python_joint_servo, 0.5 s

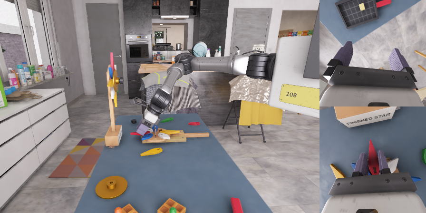R joints 95 70 -118 108 -132 58 83, 530 -460 805, 48 -25 -84, -46 -89 0, 28. L joints 87 54 -63 110 -79 95 -10, 488 235 1048, 10 -30 -95, -93 -37 2, 94. Torso joints 224. Base. Camera 857 248 1159, -49 -82 -30, -85 52 -1
right.servo_j([1.659, 1.228, -2.066, 1.883, -2.301, 1.006, 1.446])
right.gripper.move(0.028)
left.servo_j([1.512, 0.943, -1.105, 1.928, -1.376, 1.661, -0.173])
left.gripper.move(0.094)
torso.move(0.224)
base.move(0.000, 0.000, 0.000)

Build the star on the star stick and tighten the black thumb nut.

right.servo_j([1.664, 1.230, -2.064, 1.885, -2.295, 1.011, 1.440])
right.gripper.move(0.043)
